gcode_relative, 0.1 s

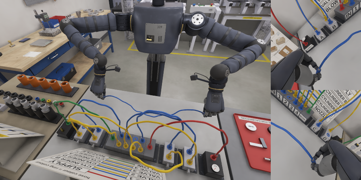R 466 -251 99, -15 -7 -99, 99 2 -15, 1, tips 13 36 124, 16 57 125, 7 45 63, -10 43 56, -22 42 51. L 475 323 108, -14 6 -99, -99 0 14, 1, tips 15 -35 124, 16 -58 126, 7 -45 62, -10 -43 56, -22 -42 51. Base. Camera 940 94 674, -69 -20 -70, -24 97 -4

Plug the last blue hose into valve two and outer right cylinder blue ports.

T1 G91 G1 X7.8 Y-1.5 Z0.9 A3.9 B0.5 C-0.5 S0.1
T1 M100 (thumb) -0.3 -3.9 2.0
T1 M100 (index) -0.9 3.7 1.9
T2 G91 G1 X7.0 Y-7.3 Z0.6 A-3.6 B0.3 C1.1 S0.0
